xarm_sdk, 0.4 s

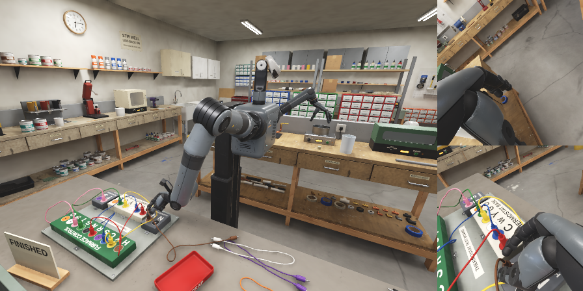R -243 -496 89, -45 -60 -66, -68 71 -19, 7, tips 16 30 124, 25 63 125, 6 44 75, -13 41 66. L 332 635 359, 0 0 -100, -100 0 0, 96, tips 17 13 122, 29 -106 123, 6 -107 125, -18 -107 121. Base. Camera 351 -993 634, -44 84 -32, 88 47 2
right.set_servo_cartesian([-242.8, -495.9, 89.4, -164.0, -47.0, -148.3])
right.set_gripper_position(63)
right.move_thumb(16.2, 29.8, 123.7)
right.move_index(24.9, 62.7, 124.8)
right.move_middle(5.6, 44.1, 74.6)
right.move_ring(-13.1, 40.6, 66.4)
left.set_servo_cartesian([332.1, 635.3, 358.8, -180.0, 0.0, -90.0])
left.set_gripper_position(850)
left.move_thumb(16.8, 12.6, 122.0)
left.move_index(29.1, -106.0, 123.5)
left.move_middle(5.6, -106.9, 124.6)
left.move_ring(-18.0, -107.0, 121.0)
base.move(0.0, 0.0, 0.0)

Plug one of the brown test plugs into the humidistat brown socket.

right.set_servo_cartesian([-243.8, -497.0, 87.7, -163.9, -47.0, -148.3])
right.set_gripper_position(0)
right.move_thumb(16.9, 38.7, 123.8)
right.move_index(24.6, 54.4, 124.9)
right.move_middle(5.6, 44.1, 74.7)
right.move_ring(-13.2, 40.6, 66.5)
left.set_servo_cartesian([332.2, 635.3, 358.8, -180.0, 0.1, -90.0])
